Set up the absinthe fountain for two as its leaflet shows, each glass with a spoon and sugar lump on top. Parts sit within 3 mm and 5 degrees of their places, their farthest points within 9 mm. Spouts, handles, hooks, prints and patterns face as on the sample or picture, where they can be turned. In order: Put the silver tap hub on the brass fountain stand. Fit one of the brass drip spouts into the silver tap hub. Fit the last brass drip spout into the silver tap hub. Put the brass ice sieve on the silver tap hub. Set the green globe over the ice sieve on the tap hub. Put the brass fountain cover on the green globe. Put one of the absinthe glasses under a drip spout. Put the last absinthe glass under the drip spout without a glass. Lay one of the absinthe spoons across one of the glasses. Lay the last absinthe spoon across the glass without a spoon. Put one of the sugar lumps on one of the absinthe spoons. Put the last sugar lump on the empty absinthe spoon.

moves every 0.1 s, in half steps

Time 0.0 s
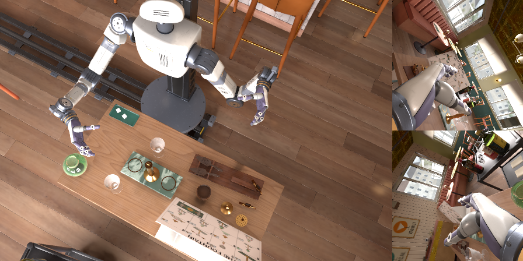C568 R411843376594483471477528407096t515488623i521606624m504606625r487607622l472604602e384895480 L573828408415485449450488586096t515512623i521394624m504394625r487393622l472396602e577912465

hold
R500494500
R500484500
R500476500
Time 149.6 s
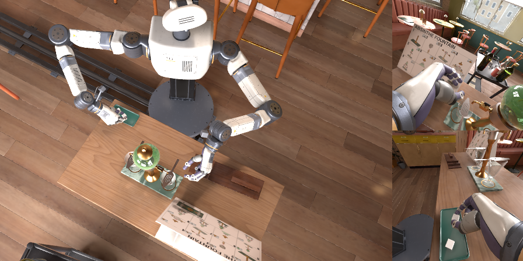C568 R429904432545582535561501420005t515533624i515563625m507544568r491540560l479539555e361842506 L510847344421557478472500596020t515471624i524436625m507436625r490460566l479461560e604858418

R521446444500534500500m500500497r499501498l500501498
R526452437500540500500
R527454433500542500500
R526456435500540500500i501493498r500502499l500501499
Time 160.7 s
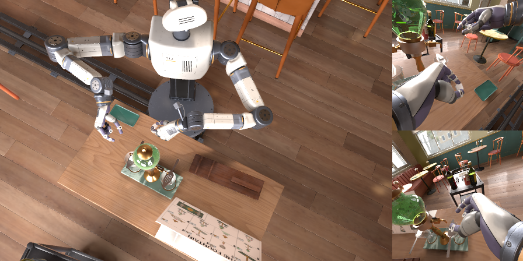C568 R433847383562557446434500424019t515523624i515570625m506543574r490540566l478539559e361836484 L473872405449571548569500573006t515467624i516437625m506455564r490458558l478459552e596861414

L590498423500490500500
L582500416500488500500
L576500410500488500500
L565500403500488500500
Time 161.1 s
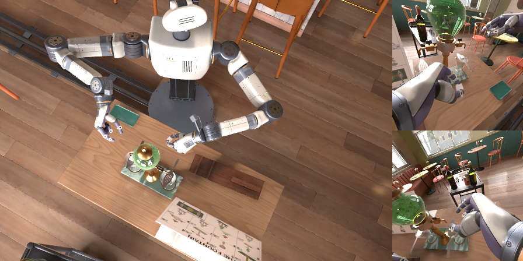C568 R433847383562557446434500424019t515523624i515570625m506543574r490540566l478539559e361837484 L491872389445571544563501578006t515467624i516437625m506455564r490458558l478459552e607861420

L554500397500488500500
L543500392500488500500
L536500388501488498500e475490480
L526500389501488498500e465486472
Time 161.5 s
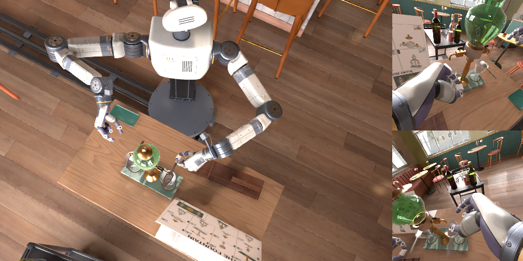C568 R433847383562558446434500425019t515523624i515570625m506543574r490540566l478539559e361836484 L503871364441570539556500583006t515467624i516437625m506455564r490458558l478459552e605860418

L520500387500488500500e455490470
L501504400500490500500e445492467
L473510423498490499500
L451514456498492499500
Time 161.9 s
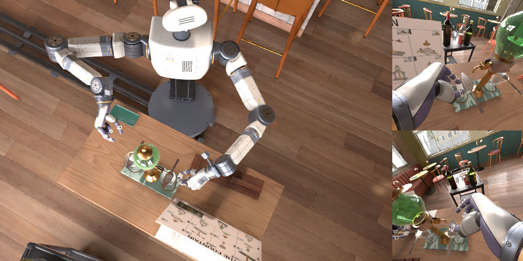C568 R433847383562558446434500425019t515523624i515570625m506543574r490540566l478539559e361836484 L504872346438570536550500586006t515467624i516437625m506455564r490458558l478459552e594858412

L438516491498494499500
L443514514
L454512521
L471508514
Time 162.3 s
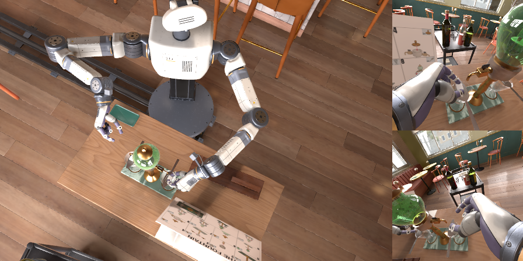C568 R433847383562558446434500424019t515523624i515570625m506543574r490540566l478539559e361836484 L493875344438571533547500588006t515467624i516437625m506455564r490458558l478459552e588860409

L485504508
hold
hold
hold
hold
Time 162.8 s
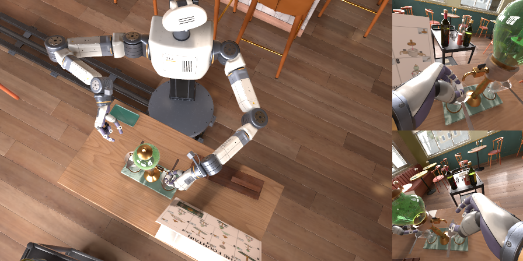C568 R433847383562558446434500424019t515523624i515570625m506543574r490540566l478539559e361836484 L490876345438571533547500588006t515467624i516437625m506455564r490458558l478459552e588860409

L499504502498498499500
L501508502496498499500
L501514502496498499500
L502516501
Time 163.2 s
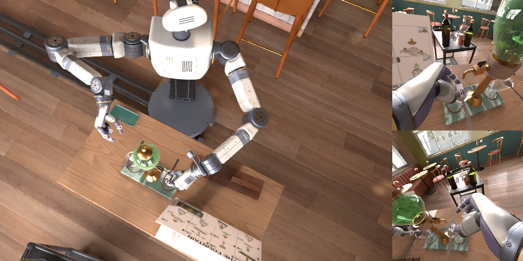C568 R433847383562558446434500424019t515523624i515570625m506543574r490540566l478539559e361836484 L490878346438572531546502589006t515467624i516437625m506455564r490458558l478459552e589861410

hold
hold
L498500499
hold
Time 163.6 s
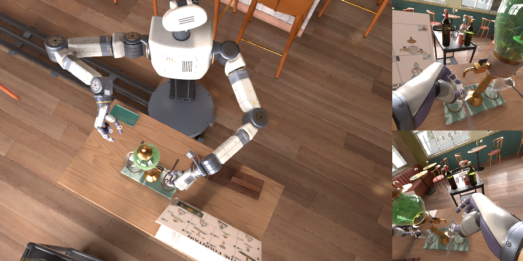C568 R433847383562558446434500424019t515523624i515570625m506543574r490540566l478539559e361836484 L490879346438572531546502589006t515467624i516437625m506455564r490458558l478459552e589861410

hold
Lt501496499i500504499
Lt499500500i500501500
Lt500502500i500498500
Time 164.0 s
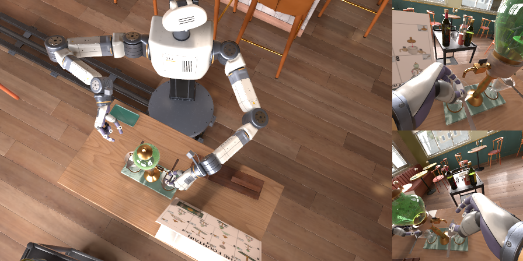C568 R433847383562558446434500424019t515523624i515570625m506543574r490540566l478539559e361836484 L490879346438572531546502589007t515468625i515436625m506455564r490458558l478459552e589861410

Lt500504500i500496500
Lt500509500i500492500m500500502r500500502l500500502
Li500494500m500501505r500501504l500500503
Li500498500m500500506l500500503
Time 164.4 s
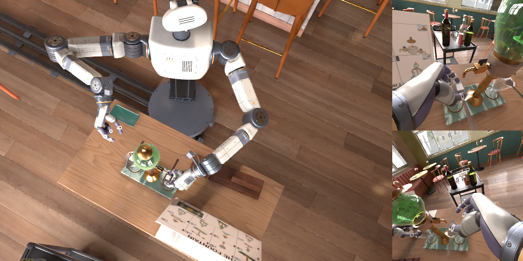C568 R433847383562558446434500424019t515523624i515570625m506543574r490540566l478539559e361836484 L490879346438572531546502589018t515476625i515429625m506456568r490459560l478459555e589861410

Lm500500506r500500504l501502504
L504492499m500501505
L510476495r500500502l501501503
L520454489m500500502r500500502l500500502
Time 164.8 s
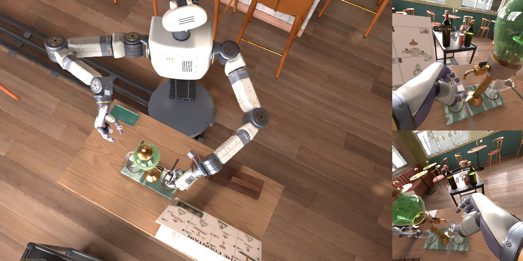C568 R433847383562558446434500424019t515523624i515570625m506543574r490540566l478539559e361836484 L491876345438572531546502589019t515477625i516430625m506457574r490459564l479461558e589861410

L530434484e506462494
L535422481r500501501e506456494
L537416480r500501501e504452493
L532428483
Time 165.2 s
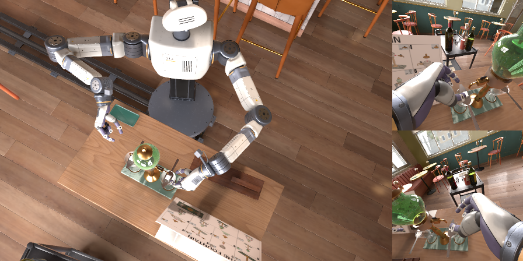C568 R433847383562558446434500424019t515523624i515570625m506543574r490540566l478539559e361836484 L498860341438572531546502589019t515477625i516430625m506456574r490460565l479461559e590853409

L525444487
L514468494
hold
hold
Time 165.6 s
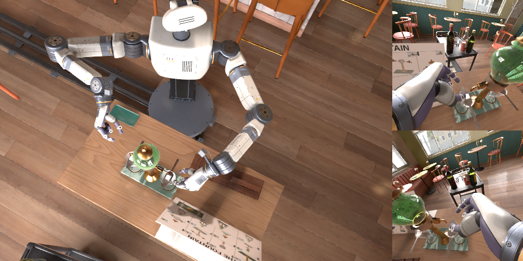C568 R433847383562558446434500424019t515523624i515570625m506543574r490540566l478539559e361836484 L501854340438572531546502589019t515477625i516430625m506456574r490460566l479461559e590848408

L501500498
hold
hold
R498498501t500493500i500507500 L503496503t500506500i500494500
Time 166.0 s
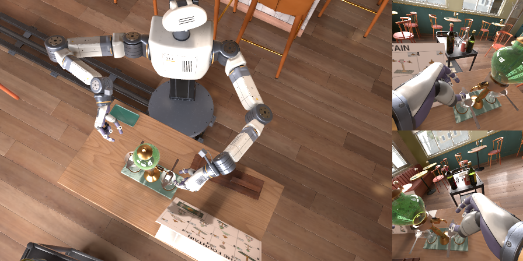C568 R433847383562558446434500424019t515523624i515570625m506543574r490540566l478539559e361836484 L501854340438572531546502589019t515477625i516430625m506456574r490460566l479461559e590848408

R495496503t500482500i500518500 L506492506t500518500i500482500
R495496503t500482500i499518500 L510490507t500518500i500482500
R495496503 L510490507
R495496503i500504500 L511490505
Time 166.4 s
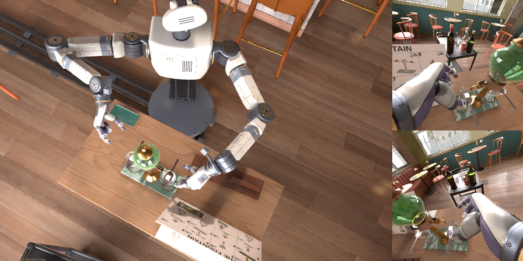C568 R432846384562558446434500424046t515505624i515589625m506543574r490540566l478539559e361837485 L503852341438572531546502589046t515495625i515412625m506456574r490460566l479461559e592848409

R495496503 L511490505
R495496503 L510490507
R495494503 L510490507
R495494503 L511490505
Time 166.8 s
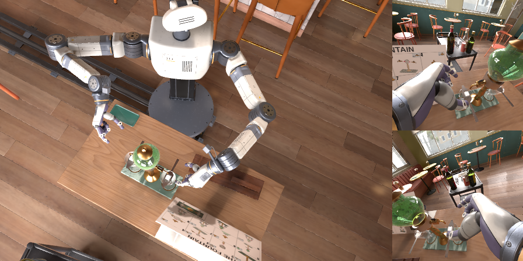C568 R431845384562558446434500424048t515504624i515590625m506543574r490540566l478539559e361837487 L505850342438572531546502589048t515496625i515411625m506456574r490460566l479461559e594847410

R493496502 L509490505
R493496502 L509490505
R495496503 L508490507
hold
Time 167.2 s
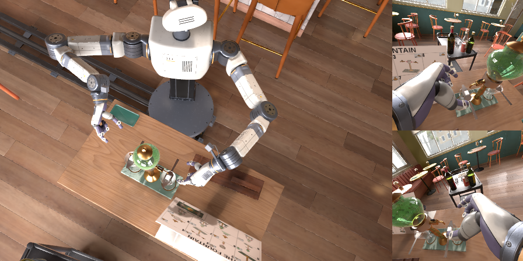C568 R430844385562558446434500424048t515504624i515590625m506543574r490540566l478539559e361837488 L507848344438572531546502589048t515496625i515411625m506456574r490460566l479461559e595847411

hold
hold
hold
hold
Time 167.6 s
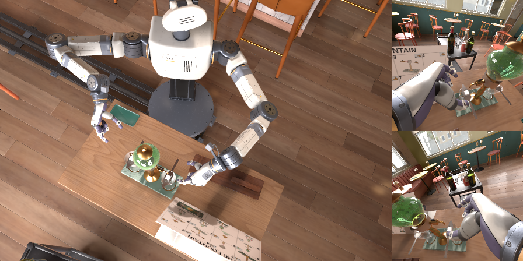C568 R430844385562558446434500424048t515504624i515590625m506543574r490540566l478539559e361837488 L507848344438572531546502589048t515496625i515411625m506456574r490460566l479461559e595846411

hold
hold
hold
hold
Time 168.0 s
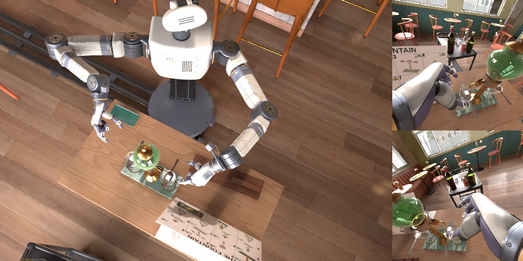C568 R430844385562558446434500424048t515504624i515590625m506543574r490540566l478539559e361837488 L507848344438572531546502589048t515496625i515411625m506456574r490460566l479461559e595846411

done
